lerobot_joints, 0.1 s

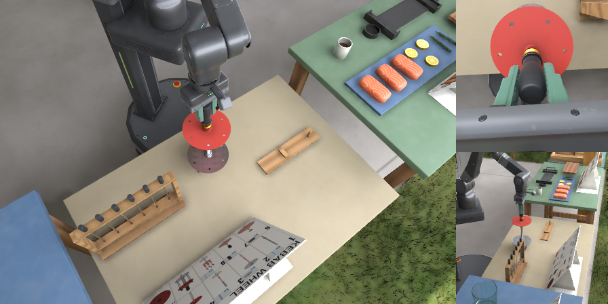R joints 43 37 81 0 61 167, 389 -400 320, 0 0 -100, -51 -86 0, 29. Torso joints 527. Base. Camera 587 -812 1000, -13 43 -89, 93 36 3
{"j1.pos": 43.3, "j2.pos": 37.2, "j3.pos": 81.5, "j4.pos": -0.2, "j5.pos": 61.2, "j6.pos": 167.3, "grip.pos": 26, "t1.pos": 527.4, "forward.pos": 0.0, "left.pos": 0.0, "turn_left.pos": 0.0}

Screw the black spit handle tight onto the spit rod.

{"j1.pos": 43.3, "j2.pos": 37.3, "j3.pos": 81.5, "j4.pos": -0.2, "j5.pos": 61.2, "j6.pos": 167.2, "grip.pos": 37, "t1.pos": 527.3, "forward.pos": -0.1, "left.pos": -0.2, "turn_left.pos": 0.0}
